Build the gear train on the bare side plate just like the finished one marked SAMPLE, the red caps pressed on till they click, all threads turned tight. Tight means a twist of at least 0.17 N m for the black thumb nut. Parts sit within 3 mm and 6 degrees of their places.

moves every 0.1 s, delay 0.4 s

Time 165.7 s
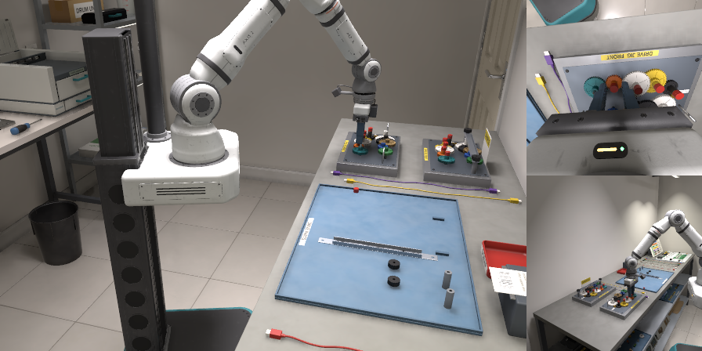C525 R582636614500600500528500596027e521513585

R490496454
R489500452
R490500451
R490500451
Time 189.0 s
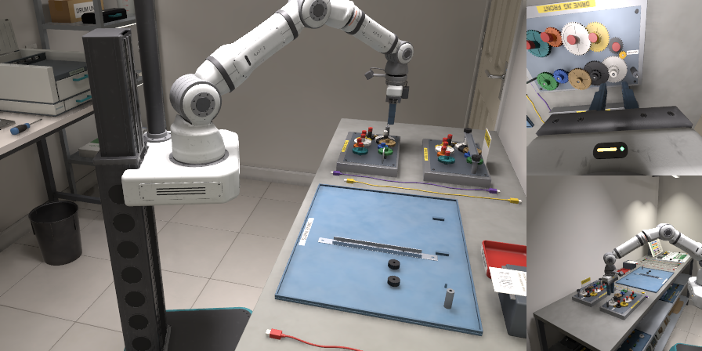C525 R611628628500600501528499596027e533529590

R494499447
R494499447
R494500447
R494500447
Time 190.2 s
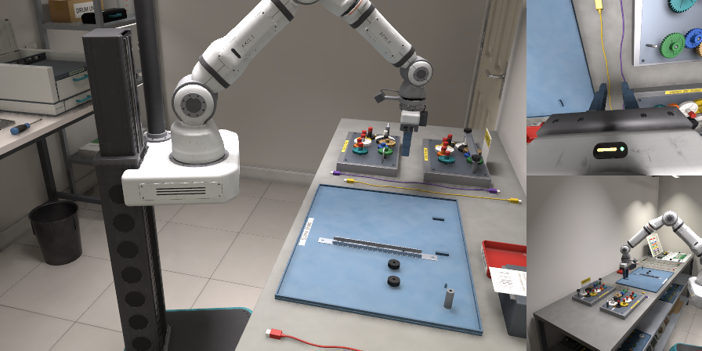C525 R604628557500600500528499596027e528514556

R495500447
R495500447
R494499447
R494499447
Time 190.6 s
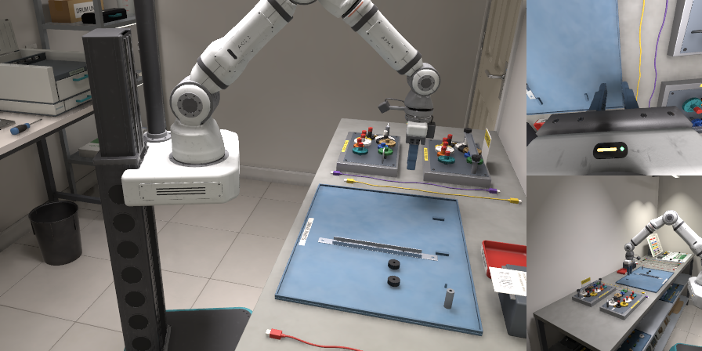C525 R601628534500600500528500596027e527514544

R495500447
R495500447
R494500447
R494500446
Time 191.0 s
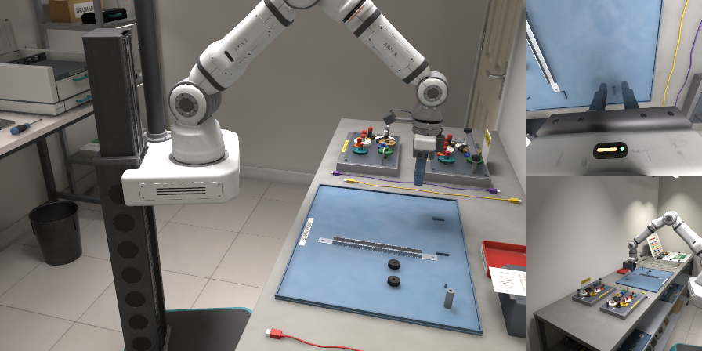C525 R599628511500600500528500596027e526516533

R495500446
R495500447
R494500447
R494500447
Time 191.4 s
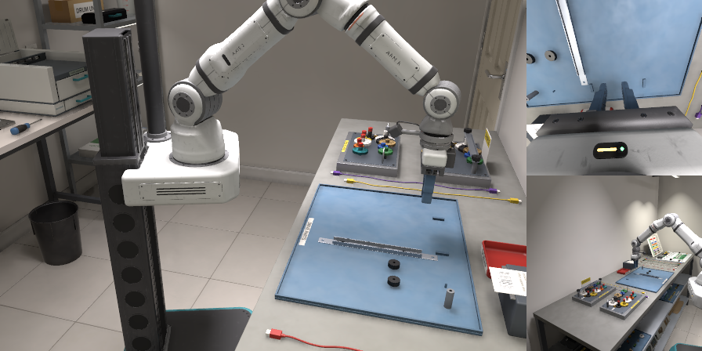C525 R597628487500600500528500596027e526521521

R495501447
R495503447
R495506447
R495508450500500500500
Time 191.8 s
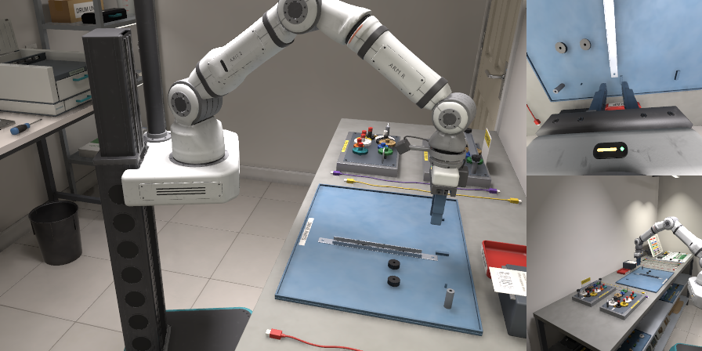C525 R594628464500600500528500596027e526529509

R496511459
R497513469
R498514482
R499512491
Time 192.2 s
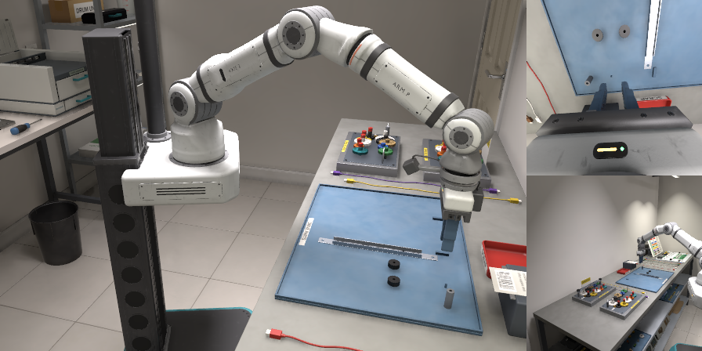C525 R592629440500600500528500596027e526542497

R500506497
hold
hold
hold
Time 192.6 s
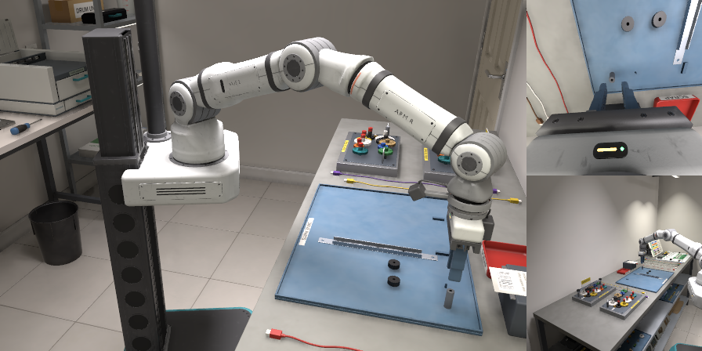C525 R591635429500600500528500596027e526552491

hold
R500507500
R500514500
R499518501
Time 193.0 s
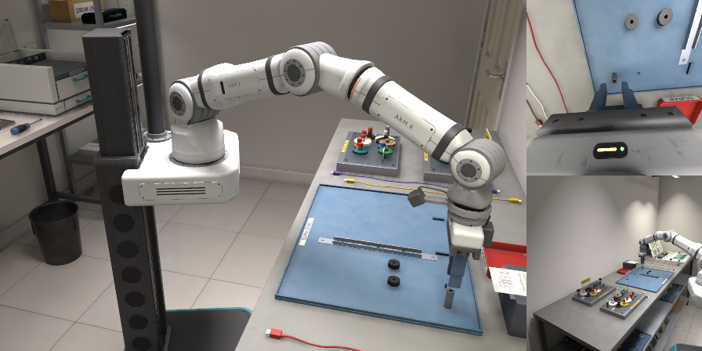C525 R591636429500600500528500596027e527552491

R499518501
R500512500
R500506499
hold
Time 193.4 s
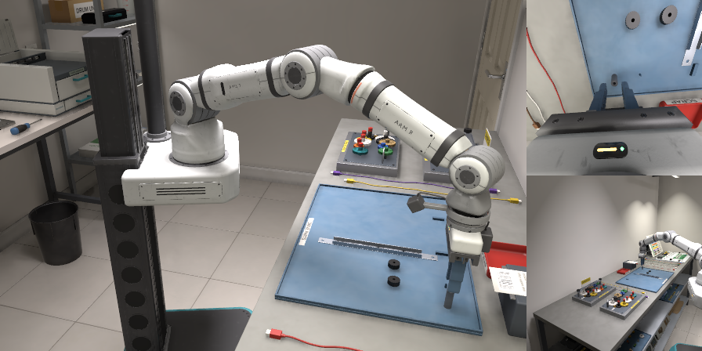C525 R591641429500600500528500596027e527554490

hold
R500500500500500500473
hold
hold
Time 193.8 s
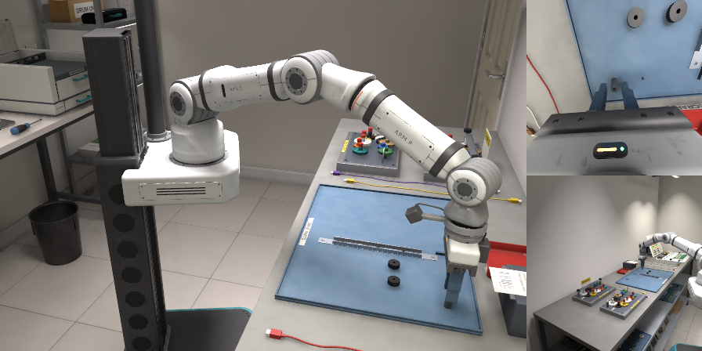C525 R591644429500600500528500596027e527556490

hold
hold
hold
hold
hold
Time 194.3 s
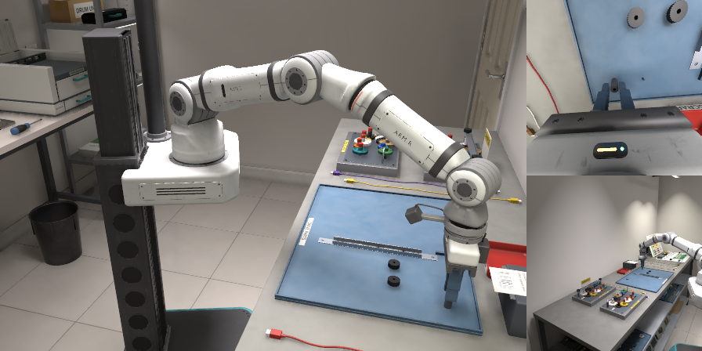C525 R591645429500600500528500596013e527556490

R500488500
R500475501
R500461506
R500455513
R501459528
R501470542
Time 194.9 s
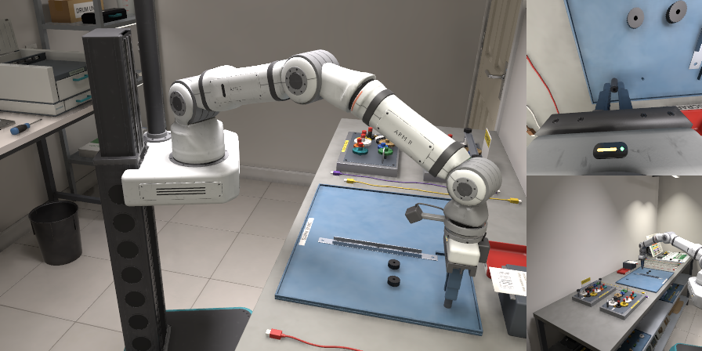C525 R591641428500600500528500596013e527554491

R502481552
R501490555
R501496556
R501499556
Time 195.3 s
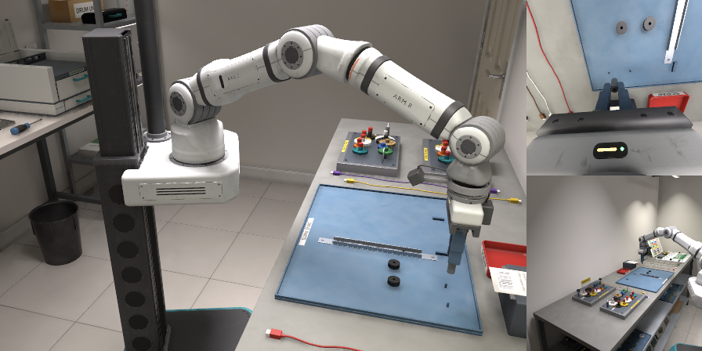C525 R591624437500600500528500596013e524537499

R502500556
R502499556
R502499556
R501500557
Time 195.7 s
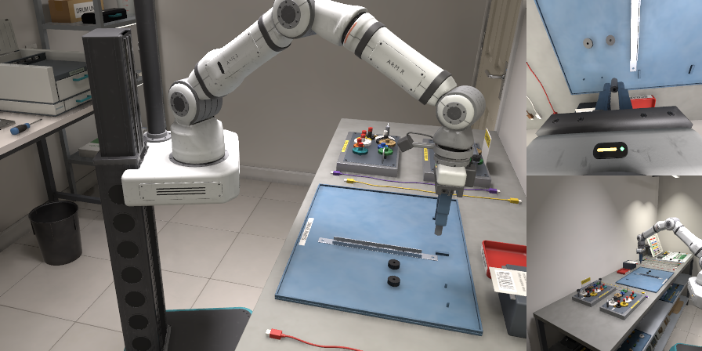C525 R592620461500600500528500596013e522522512

R501500556
R502499556
R502499556
R501500556
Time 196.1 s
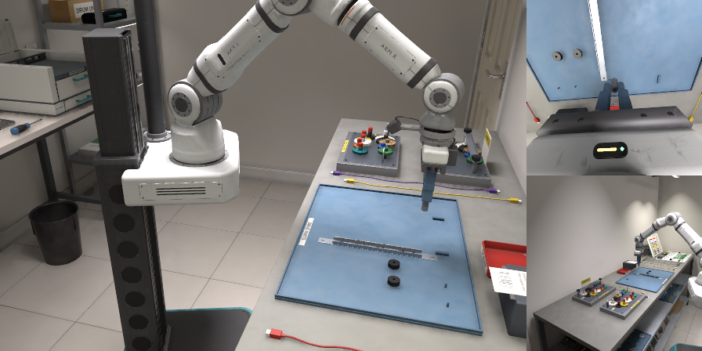C525 R593621486500600500528500596013e521514525

R501500556
R502500556
R502499556
R502499556
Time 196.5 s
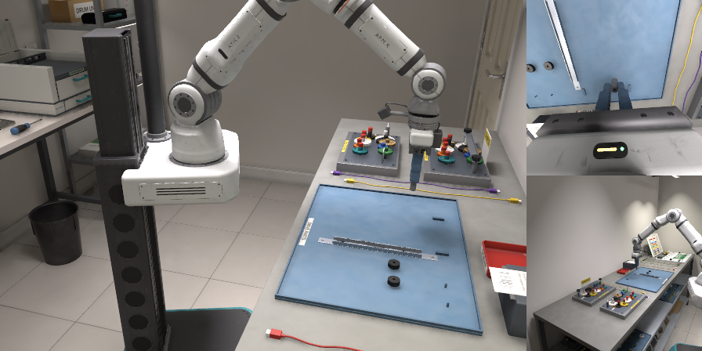C525 R593621511500600500528500596013e520509537

R501500556
R502500556500500500500
R502499555
R502499555
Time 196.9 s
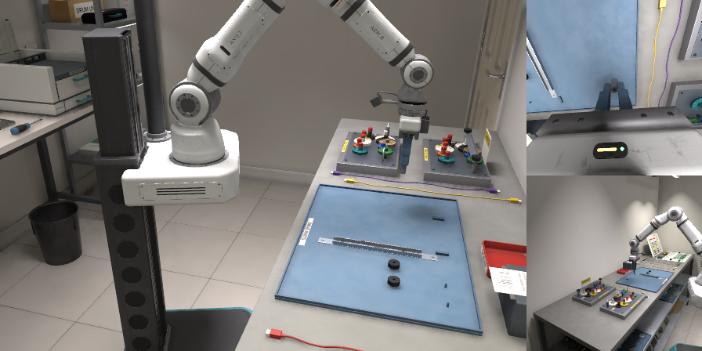C525 R594620536500600500528500596013e519507548

R502500555
R502500553
R501501546
R501503536
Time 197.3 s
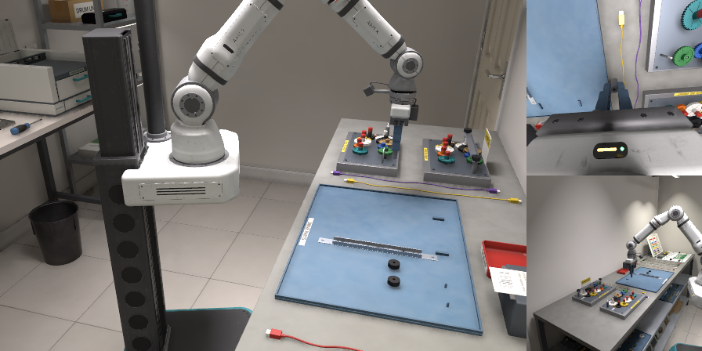C525 R595620560500600499528501596013e520507560

R501506522
R500508511
R500506504
hold
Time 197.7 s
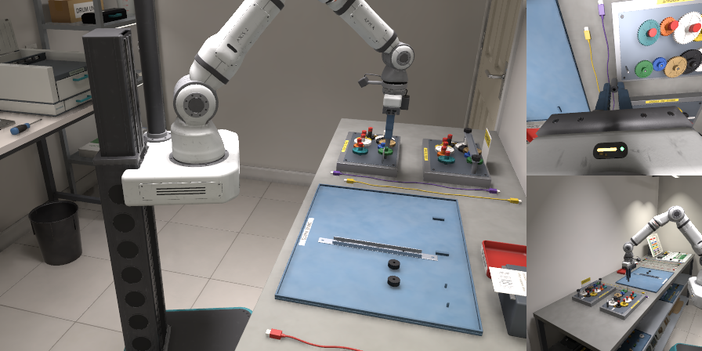C525 R595621582500600500528500596013e521509569

hold
hold
hold
hold
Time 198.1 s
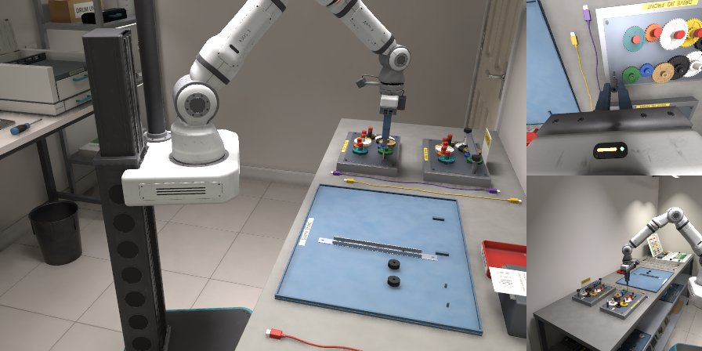C525 R595624587500600500528500596013e522510571

R499501500
R499503500
R500504500
R500505500
R500505500
R500505500
R500505500
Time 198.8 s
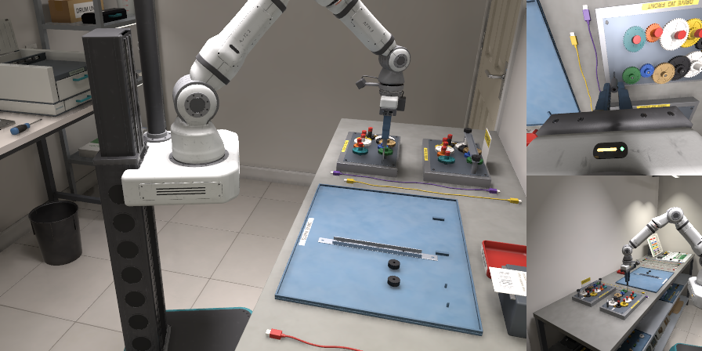C525 R595624586500600500528500596013e522510571

R499505500
R499505500
R500506500
R500506500
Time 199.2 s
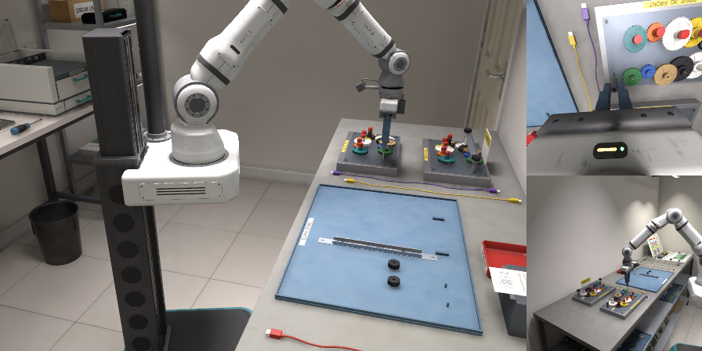C525 R595627586500600500528500596013e523511571

R500505500
R500505500
R500505500
R500505500
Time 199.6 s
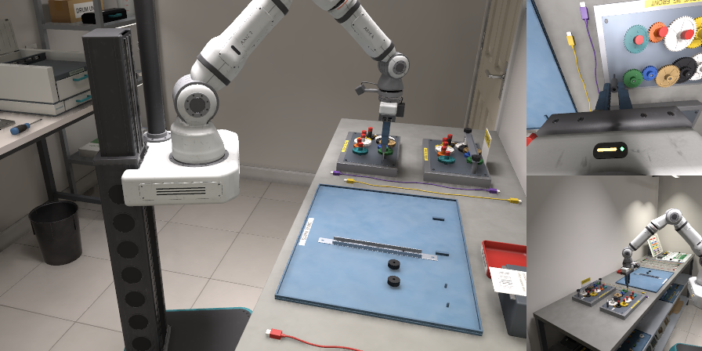C525 R595629586500600500528500596013e525512571

R500505500
R499505500
R500505500
R500505500
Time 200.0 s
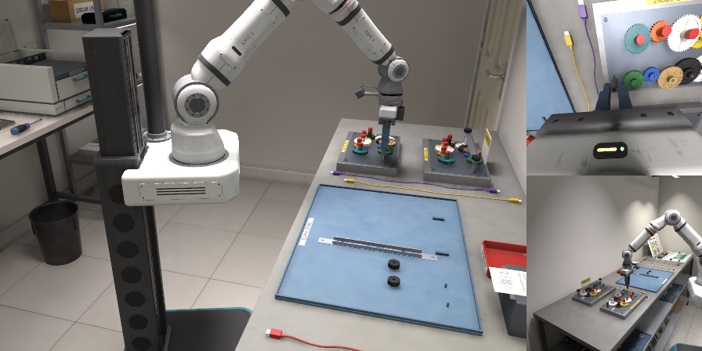C525 R595632586500600500528500596013e526513571

R500505500
R499505500
R500505500
R500505500
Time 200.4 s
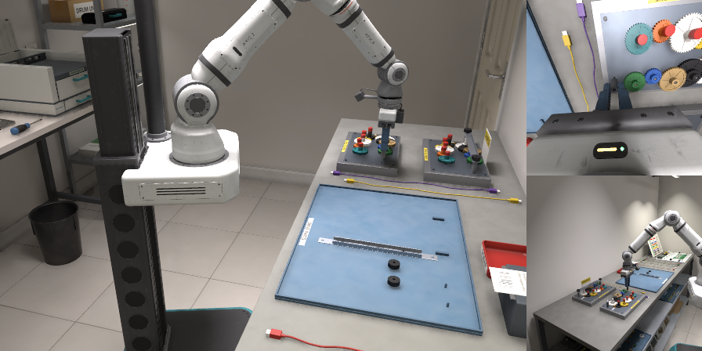C525 R595634586500600500528500596013e527515572

R500505500
R500505500
R500505500
hold
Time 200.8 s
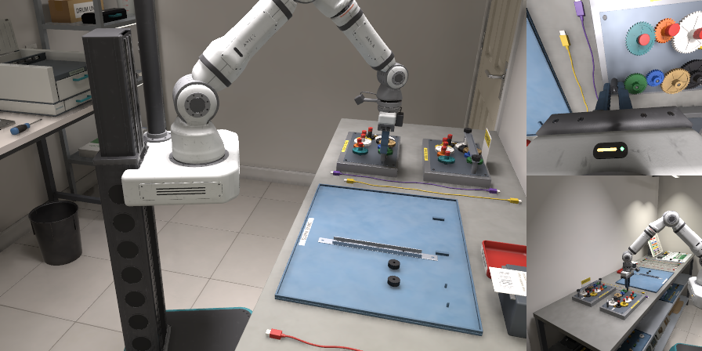C525 R595636586500600500528500596013e528516572

R499501500
hold
hold
R499501500500500500517
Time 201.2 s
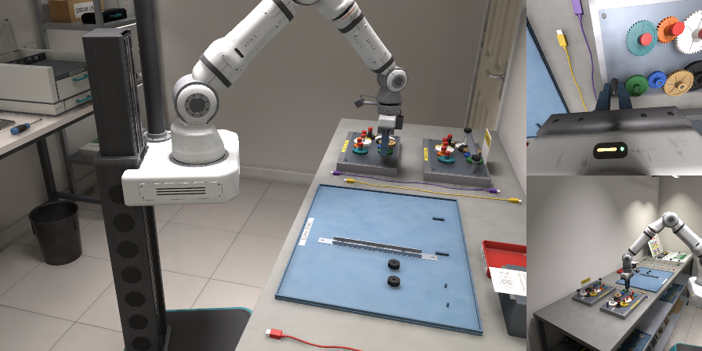C525 R595638586500600500528500596013e529517572

R499500500
hold
hold
hold
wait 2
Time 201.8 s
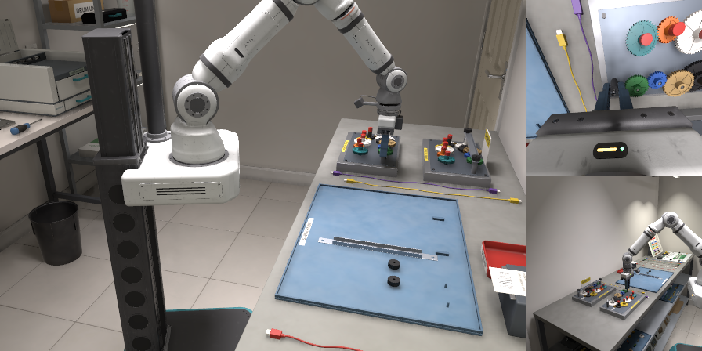C525 R595638586501600500528500596023e528516572

hold
R500485499
R499472496500500500503
R492473479
R486483460
R483492450
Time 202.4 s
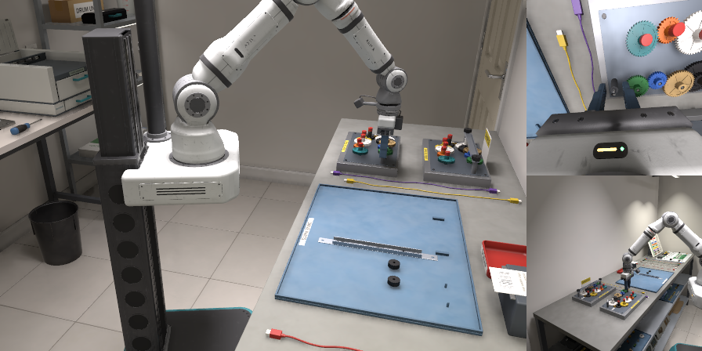C525 R595638586500600500528500596030e527515572

R482497448
R482499448
R482499447500501501500
R481500447
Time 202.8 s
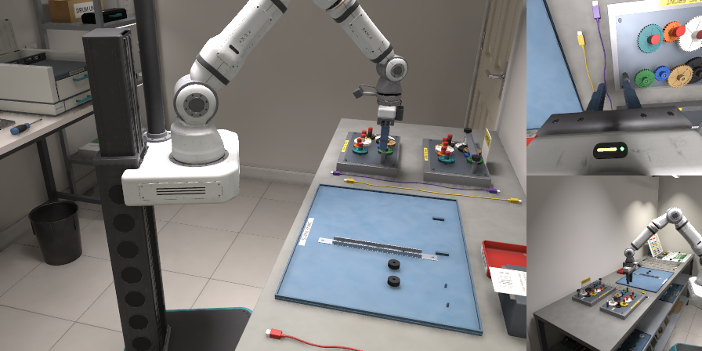C525 R591628574501600500528500596033e521508564

R482500448
R482500448499500500500
R482500448
R482500448
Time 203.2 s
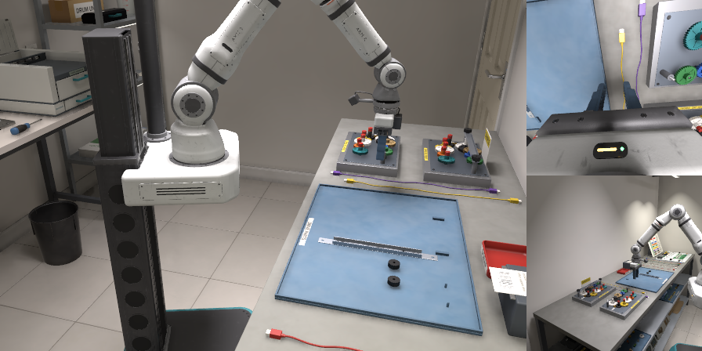C525 R583628551500600501529499596033e516504552

R482499448
R482500448
R482501448
R482503448
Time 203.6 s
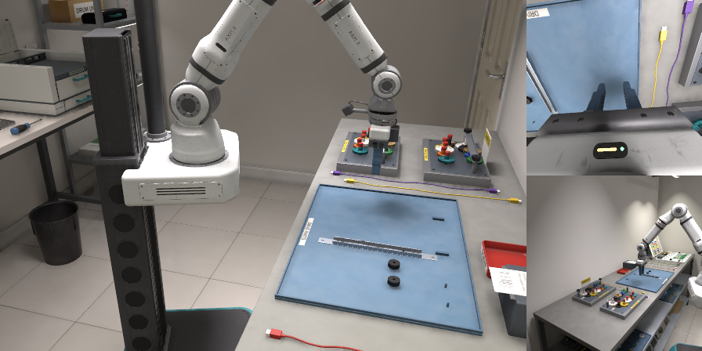C525 R576628528500600500529500596033e512503542

R483505448
R483510450
R485516454500501500500
R488521465
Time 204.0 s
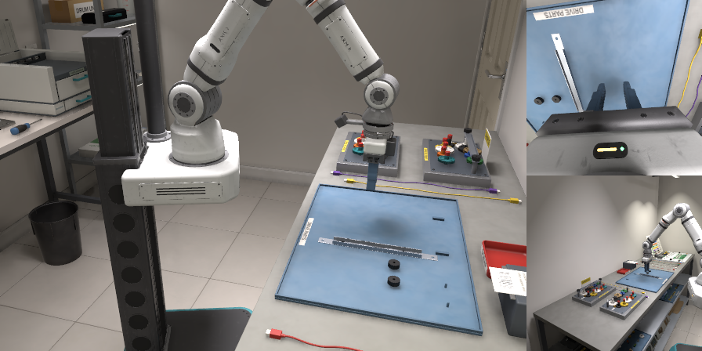C525 R568628505500600500529500596033e509503531

R492523477
R496520489
R499515496
R500508500
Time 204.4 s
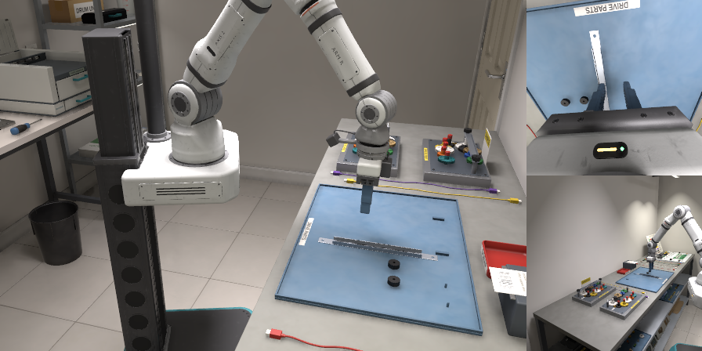C525 R561634484500600501529499596033e509508519

hold
hold
hold
R504505499
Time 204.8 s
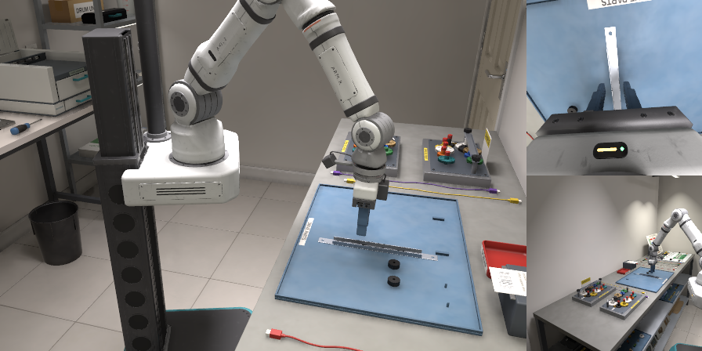C525 R559642480500600500529500596033e512512516

R508510498
R513515497
R515517496
R514515496
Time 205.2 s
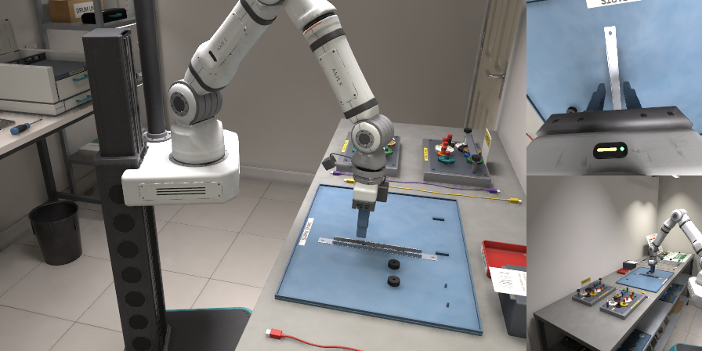C525 R559642480500600500529500596033e513512515

R511511497
R506507498
R503503499
hold
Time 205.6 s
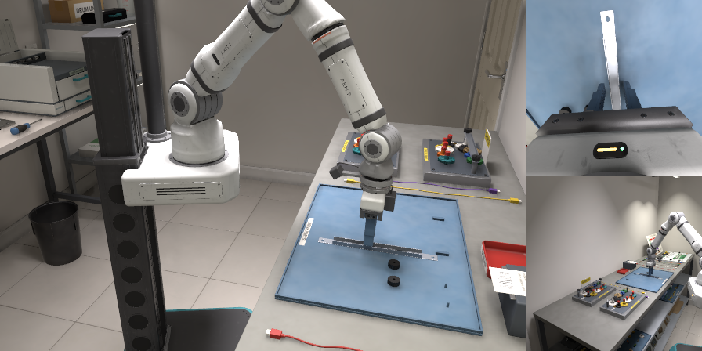C525 R565649479500600500529500596033e518519513

R500500500
R500500500500500500467
hold
hold
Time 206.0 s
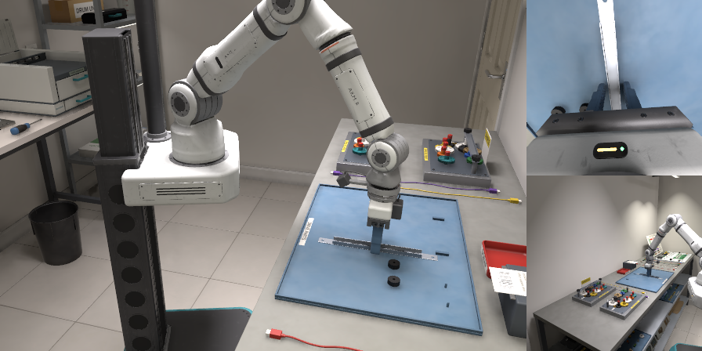C525 R568651478500600500529500596033e520520512

hold
hold
hold
hold
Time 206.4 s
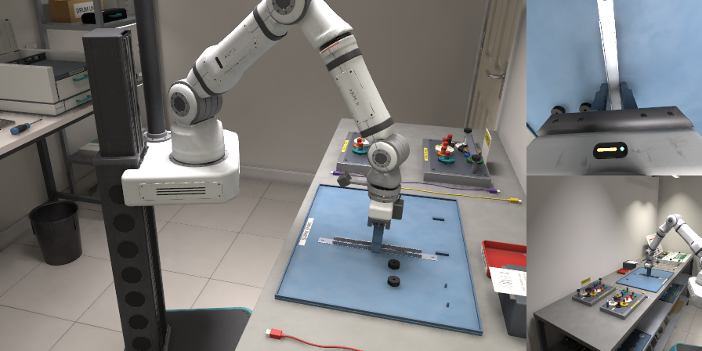C525 R568651478500600500529500596020e520521512

hold
R499488500
R500475501
R501462505
R503456511500499500500
R507459525500493500500
R510468539500487500500
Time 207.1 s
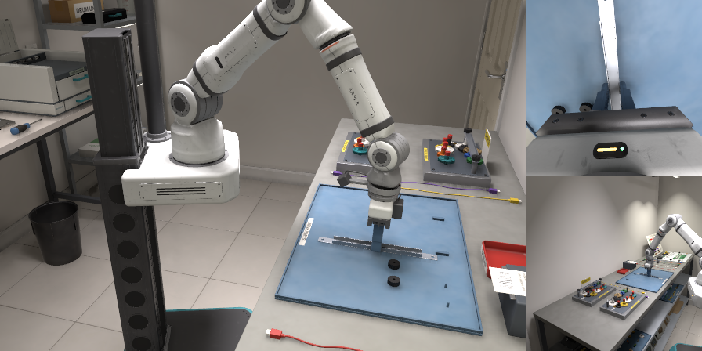C525 R568648478500600500529500596019e518518514

R513480547500484500500
R514490551500483500500
R514496553500483500500
R514498554501483500500
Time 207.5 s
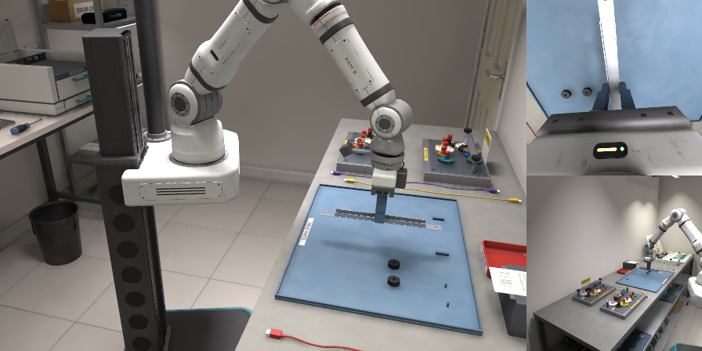C525 R570631486500600500523500597019e512508524

R514499553501483500500
R514500553501482500500
R514500553500482500500
R514500553500483500500
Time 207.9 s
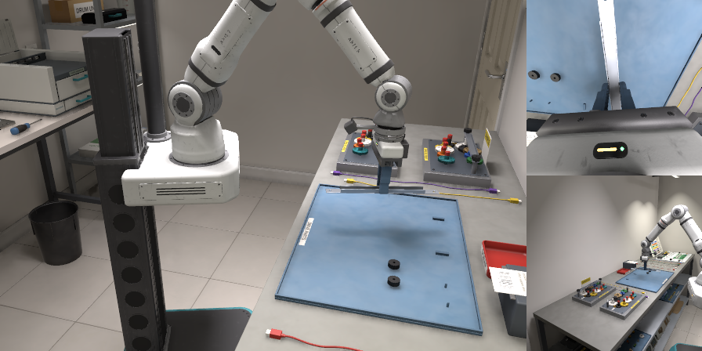C525 R576627508500600499497501600019e513505536

R515499553501483500500
R515499553501483500500
R514500553501483500500
R514500554501483500500
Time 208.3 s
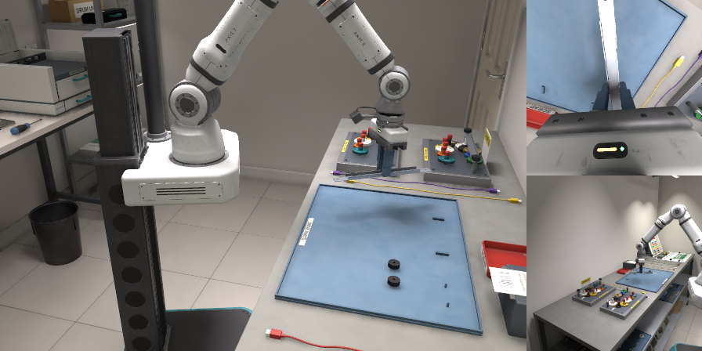C525 R582627532500600499471501596019e516505547

R514499554500483500500
R515499553500483499500
R515500553501483499500
R514500553501483500500
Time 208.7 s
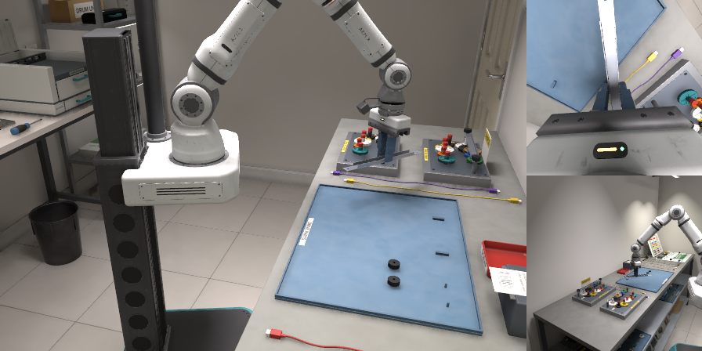C525 R588627556500600500447500585019e519507558

R514500553500483500500
R514500553500482500500
R514499552501482500500
R514499550501483500500
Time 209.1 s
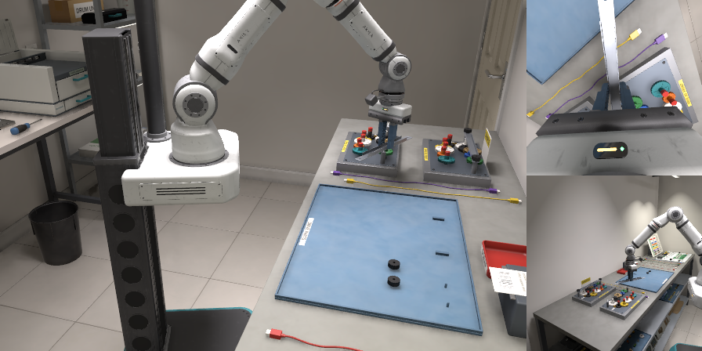C525 R594627579500600500427500568019e523511569

R512501544501483500500
R509503534501484500500
R506506521500490499500
R503508511500496499500
